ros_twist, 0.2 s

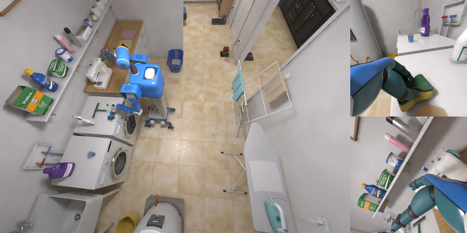R 553 -265 1300, 23 96 16, 96 -20 -21, 96, tips 15 -12 123, 21 106 124, 4 106 125. L 510 364 894, 57 11 -81, 18 -98 0, 29, tips 16 -20 125, 21 -63 126, 4 -66 127. Base. Camera -524 886 2363, 8 -38 -92, -99 -10 -5

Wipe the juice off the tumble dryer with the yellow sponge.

right_twist: {linear: {x: 0.000, y: 0.000, z: 0.000}, angular: {x: 0.00, y: 0.00, z: 0.00}}
right_gripper: {position: 0.096}
right_thumb: {thumb_x: 0.000, thumb_y: 0.000, thumb_z: 0.000}
right_index: {index_x: 0.000, index_y: 0.000, index_z: 0.000}
right_middle: {middle_x: 0.000, middle_y: 0.000, middle_z: 0.000}
left_twist: {linear: {x: -0.024, y: -0.022, z: -0.078}, angular: {x: 0.00, y: 0.00, z: 0.00}}
left_gripper: {position: 0.014}
left_thumb: {thumb_x: 0.000, thumb_y: 0.000, thumb_z: 0.000}
left_index: {index_x: 0.000, index_y: 0.000, index_z: 0.000}
left_middle: {middle_x: 0.000, middle_y: 0.000, middle_z: 0.000}
cmd_vel: {linear: {x: 0.000, y: 0.000}, angular: {z: 0.00}}
